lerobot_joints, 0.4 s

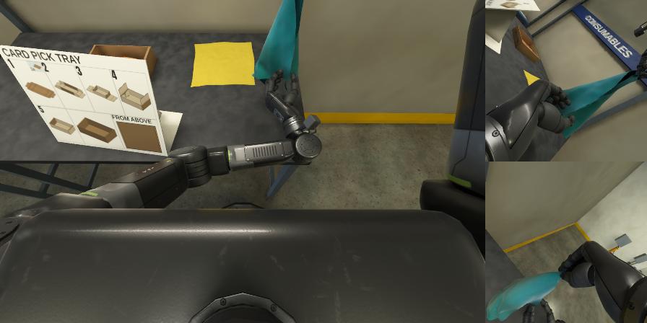R joints 127 -1 -119 57 91 -114 107, 549 -125 412, -2 -23 -97, 33 -92 21, 0, tips 14 43 124, 23 51 126, 3 48 126, -13 47 122, -28 49 109. L joints 42 -12 -83 77 120 102 1, 485 -126 202, 94 -31 18, -31 -95 0, 22, tips 15 -28 124, 21 -65 125, 4 -65 125, -13 -66 121, -28 -68 109. Torso joints 326. Base. Head 0 66. Camera 61 -1 573, 39 0 -92, 0 -100 0
{"right_j1.pos": 127.0, "right_j2.pos": -0.7, "right_j3.pos": -118.9, "right_j4.pos": 56.7, "right_j5.pos": 91.0, "right_j6.pos": -114.2, "right_j7.pos": 106.8, "right_grip.pos": 0, "right_thumb_x.pos": 13.6, "right_thumb_y.pos": 43.0, "right_thumb_z.pos": 123.9, "right_index_x.pos": 22.5, "right_index_y.pos": 50.8, "right_index_z.pos": 125.8, "right_middle_x.pos": 3.2, "right_middle_y.pos": 47.9, "right_middle_z.pos": 126.2, "right_ring_x.pos": -12.8, "right_ring_y.pos": 46.5, "right_ring_z.pos": 121.6, "right_little_x.pos": -27.8, "right_little_y.pos": 48.7, "right_little_z.pos": 108.7, "left_j1.pos": 42.2, "left_j2.pos": -12.3, "left_j3.pos": -82.5, "left_j4.pos": 76.5, "left_j5.pos": 120.2, "left_j6.pos": 102.2, "left_j7.pos": 0.6, "left_grip.pos": 23, "left_thumb_x.pos": 15.2, "left_thumb_y.pos": -28.5, "left_thumb_z.pos": 124.5, "left_index_x.pos": 20.9, "left_index_y.pos": -65.3, "left_index_z.pos": 125.3, "left_middle_x.pos": 3.9, "left_middle_y.pos": -65.1, "left_middle_z.pos": 125.0, "left_ring_x.pos": -12.5, "left_ring_y.pos": -65.8, "left_ring_z.pos": 121.4, "left_little_x.pos": -28.0, "left_little_y.pos": -67.5, "left_little_z.pos": 109.0, "t1.pos": 326.4, "forward.pos": 0.0, "left.pos": 0.0, "turn_left.pos": 0.0, "pan.pos": 0.0, "tilt.pos": 66.0}

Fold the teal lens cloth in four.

{"right_j1.pos": 127.0, "right_j2.pos": -0.7, "right_j3.pos": -118.9, "right_j4.pos": 56.7, "right_j5.pos": 91.0, "right_j6.pos": -114.2, "right_j7.pos": 106.9, "right_grip.pos": 0, "right_thumb_x.pos": 16.3, "right_thumb_y.pos": 59.7, "right_thumb_z.pos": 117.0, "right_index_x.pos": 19.9, "right_index_y.pos": 36.4, "right_index_z.pos": 119.6, "right_middle_x.pos": 4.2, "right_middle_y.pos": 40.8, "right_middle_z.pos": 122.2, "right_ring_x.pos": -12.8, "right_ring_y.pos": 47.2, "right_ring_z.pos": 121.6, "right_little_x.pos": -27.9, "right_little_y.pos": 49.2, "right_little_z.pos": 109.2, "left_j1.pos": 42.6, "left_j2.pos": -12.6, "left_j3.pos": -82.7, "left_j4.pos": 75.7, "left_j5.pos": 120.8, "left_j6.pos": 101.9, "left_j7.pos": 1.1, "left_grip.pos": 18, "left_thumb_x.pos": 15.2, "left_thumb_y.pos": -32.5, "left_thumb_z.pos": 124.5, "left_index_x.pos": 20.9, "left_index_y.pos": -61.3, "left_index_z.pos": 125.3, "left_middle_x.pos": 3.9, "left_middle_y.pos": -62.1, "left_middle_z.pos": 125.0, "left_ring_x.pos": -12.5, "left_ring_y.pos": -61.9, "left_ring_z.pos": 121.4, "left_little_x.pos": -27.0, "left_little_y.pos": -63.5, "left_little_z.pos": 109.0, "t1.pos": 326.9, "forward.pos": 0.0, "left.pos": -0.2, "turn_left.pos": 0.0, "pan.pos": 0.1, "tilt.pos": 66.0}
